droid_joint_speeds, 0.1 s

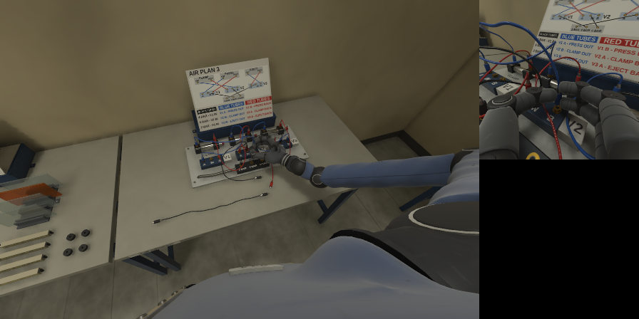R joints 32 64 -84 107 33 -4 144, 742 -287 69, 85 49 -18, 50 -86 4, 3, tips 0 -15 159, 15 9 161, -15 12 161. Torso joints 885. Base. Head -16 53. Camera 126 -30 829, 57 -17 -80, -28 -96 0

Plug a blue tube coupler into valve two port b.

[-0.03, -0.02, 0.00, -0.03, 0.02, 0.02, -0.01, 1.00, 0.000, 0.000, 0.000, 0.000, 0.000, 0.000, 0.000, 0.000, 0.000, 0.000, 0.000, 0.000, 0.00, 0.00, 0.00]
